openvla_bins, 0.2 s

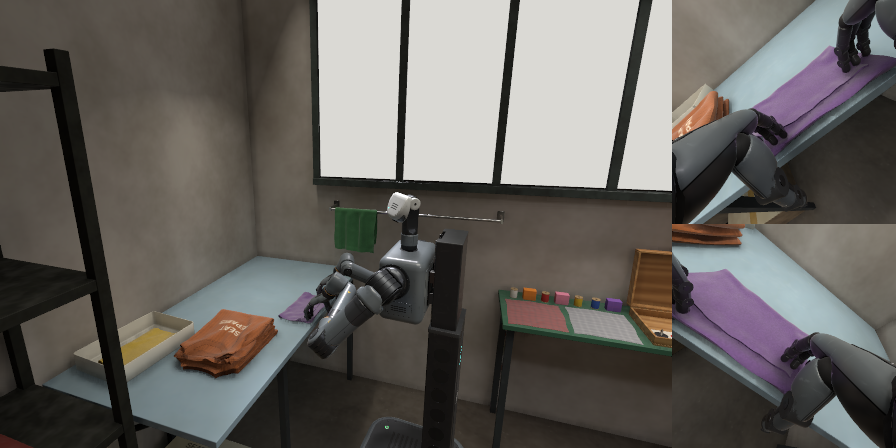R -39 379 1910, 5 98 20, -94 -2 34, 80, tips 16 -2 124, 28 95 124, 6 95 124, -17 95 121. L -74 428 1724, 6 96 27, 93 4 -37, 79, tips 17 1 123, 28 -94 125, 6 -95 125, -17 -95 121. Base. Camera 1680, -1 -97 -26

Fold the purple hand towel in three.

128 124 127 129 127 130 212 128 128 128 128 128 129 128 128 128 128 128 128 126 121 127 129 126 129 213 128 129 128 128 127 128 128 128 128 128 127 128 128 128 128
